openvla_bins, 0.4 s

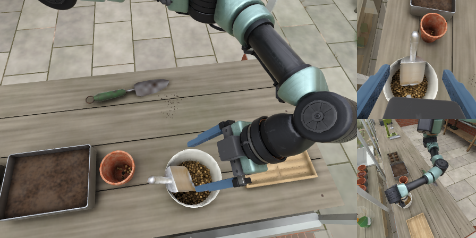R 39 93 420, -57 39 73, -16 -92 36, 80. Camera 693, 2 -44 -90

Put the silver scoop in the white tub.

130 123 117 128 128 128 254
